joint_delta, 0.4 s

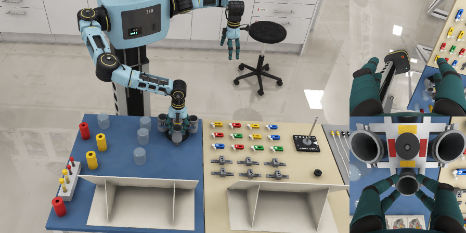R joints 76 9 -98 67 81 -76 0, 506 -8 116, -1 1 -100, 50 87 0, 31, tips 18 -24 130, 19 24 131, -19 24 130, -19 -24 130. L joints 127 108 -114 134 -89 106 14, 303 390 305, 0 0 -100, 96 -26 0, 112, tips 19 66 131, 19 -66 131, -19 -66 131, -19 66 131. Torso joints 801. Base. Camera 1479 -557 1226, -64 35 -68, 46 89 2

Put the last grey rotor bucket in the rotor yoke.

R497498497498495504503502t500498500i500502500m500502500r500498500 B500500500
